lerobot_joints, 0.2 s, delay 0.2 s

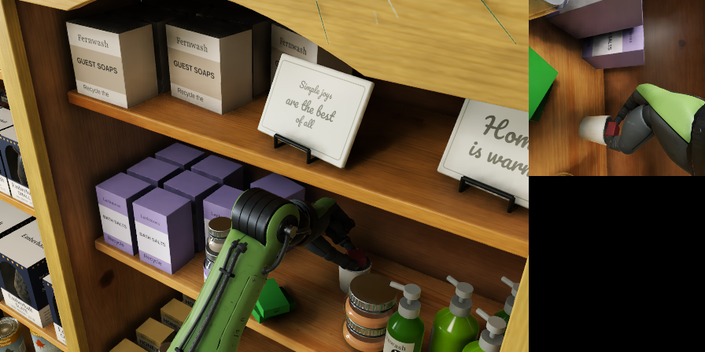R joints 77 11 61 -80 -55, 771 -325 68, 39 -61 -69, 87 50 5, 13, tips 15 27 124, 15 64 125, 6 45 63, -10 42 56. Torso joints 862. Camera 97 -580 617, 74 45 -50, 52 -85 0
{"j1.pos": 77.3, "j2.pos": 11.3, "j3.pos": 61.0, "j4.pos": -80.0, "j5.pos": -54.8, "grip.pos": 13, "thumb_x.pos": 15.1, "thumb_y.pos": 26.7, "thumb_z.pos": 123.8, "index_x.pos": 15.2, "index_y.pos": 63.6, "index_z.pos": 125.1, "middle_x.pos": 6.4, "middle_y.pos": 44.8, "middle_z.pos": 63.4, "ring_x.pos": -10.0, "ring_y.pos": 42.5, "ring_z.pos": 56.0, "t1.pos": 862.4}

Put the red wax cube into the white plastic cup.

{"j1.pos": 77.5, "j2.pos": 11.3, "j3.pos": 61.4, "j4.pos": -80.5, "j5.pos": -54.8, "grip.pos": 18, "thumb_x.pos": 15.0, "thumb_y.pos": 23.0, "thumb_z.pos": 124.1, "index_x.pos": 14.9, "index_y.pos": 67.7, "index_z.pos": 125.7, "middle_x.pos": 6.4, "middle_y.pos": 44.8, "middle_z.pos": 64.4, "ring_x.pos": -10.0, "ring_y.pos": 42.5, "ring_z.pos": 56.0, "t1.pos": 862.4}
